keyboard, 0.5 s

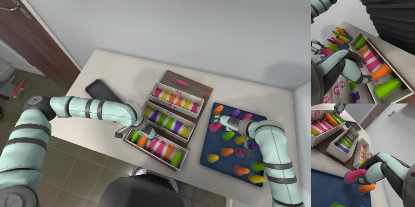R 251 633 179, -6 99 11, -71 -12 70, 17, tips 12 24 105, 18 54 106, 3 55 105. L -74 650 141, -22 97 7, -89 -23 39, 36, tips 11 -14 104, 18 -63 105, 3 -63 105. Base. Camera 760, -4 91 42, 100 5 0

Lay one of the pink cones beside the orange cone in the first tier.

R> a22 r79 s19 i14 j9 x15 L> d69 r34 w57 k11 q12 l6 x1
